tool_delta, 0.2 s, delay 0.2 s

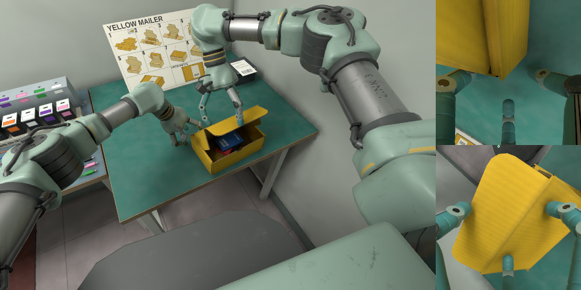R 32 433 444, 24 89 -39, -47 46 75, 104, tips 0 -60 147, 52 30 147, -52 29 147. L -103 582 508, 36 90 23, -43 38 -82, 56, tips 0 36 146, 31 -18 147, -31 -18 147. Base. Head -19 52. Camera 1420, 0 79 62, 100 0 0

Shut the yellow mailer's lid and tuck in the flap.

R498499506474500500501t500500500i500500500m499500500 L500500500500500500499i501500500m499499499
